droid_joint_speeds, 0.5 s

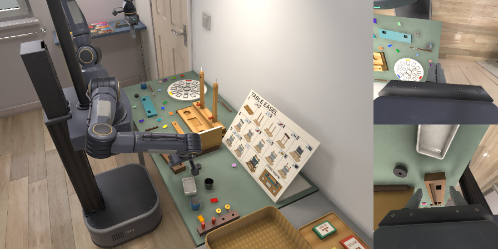R joints 104 68 77 93 -58 84 -113, 264 -465 53, -7 53 -85, -99 -12 0, 70. L joints -20 -4 -28 108 -23 75 -2, 337 335 332, 0 0 -100, 0 100 0, 2. Torso joints 573. Base. Camera -22 -1257 911, 31 73 -62, 91 -41 -4

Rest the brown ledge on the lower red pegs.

[-0.02, 0.11, -0.09, -0.01, -0.10, -0.09, 0.00, 0.36, 0.01, 0.00, 0.01, -0.01, 0.00, 0.01, 0.00, 0.95, -0.003, 0.000, 0.000, 0.000]
